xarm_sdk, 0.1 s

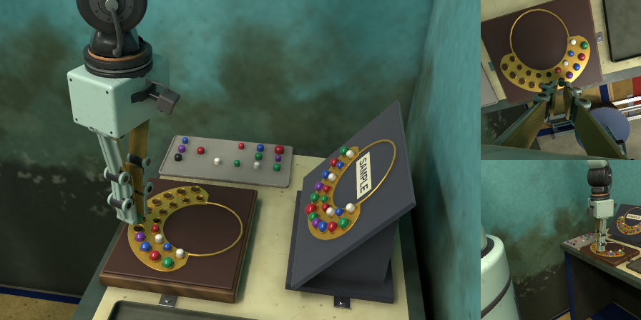R 674 214 74, 0 0 -100, -38 -92 0, 13. Camera 933 -467 639, -11 83 -55, 99 15 3
arm.set_servo_cartesian([673.9, 214.0, 74.1, 180.0, 0.1, -22.5])
arm.set_gripper_position(63)

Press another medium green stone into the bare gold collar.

arm.set_servo_cartesian([674.0, 214.9, 64.1, 180.0, 0.0, -22.4])
arm.set_gripper_position(2)
